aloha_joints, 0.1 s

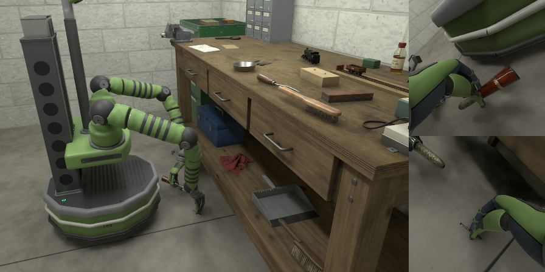R joints 24 96 1 84 -28 -24 -40, 517 -164 16, -7 -3 -100, 77 63 -7, 2, tips 15 32 146, 23 50 144, 6 48 144. L joints 19 95 16 81 -31 34 -117, 440 65 85, 0 1 -100, 70 71 1, 23, tips 15 -24 147, 23 -61 144, 6 -62 144. Torso joints 99. Camera 89 -1688 1230, 27 87 -41, 95 -30 -1
[0.327, 1.665, 0.276, 1.421, -0.534, 0.586, -2.036, 0.19, 0.015, -0.024, 0.147, 0.023, -0.061, 0.144, 0.006, -0.062, 0.144, 0.416, 1.677, 0.023, 1.462, -0.487, -0.413, -0.695, 0.01, 0.015, 0.032, 0.146, 0.023, 0.050, 0.144, 0.006, 0.048, 0.144, 0.099]

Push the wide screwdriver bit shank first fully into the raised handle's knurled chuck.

[0.327, 1.663, 0.277, 1.423, -0.534, 0.586, -2.036, 0.07, 0.017, -0.047, 0.146, 0.021, -0.045, 0.137, 0.006, -0.051, 0.139, 0.417, 1.681, 0.021, 1.459, -0.487, -0.411, -0.696, 0.00, 0.015, 0.035, 0.146, 0.023, 0.045, 0.144, 0.006, 0.045, 0.144, 0.099]
